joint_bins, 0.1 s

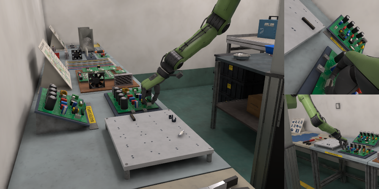R joints -22 34 84 -31 38, 331 -449 -4, -3 -17 -98, 94 -34 4, 7, tips 16 32 124, 16 63 125, 7 45 63, -10 43 56. Torso joints 892. Base. Camera 991 427 414, -55 -77 -33, -81 58 -2

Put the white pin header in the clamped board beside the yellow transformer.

129 128 127 128 127 0 128 128 128 128 128 128 128 128 128 128 128 128 128 128 128 128
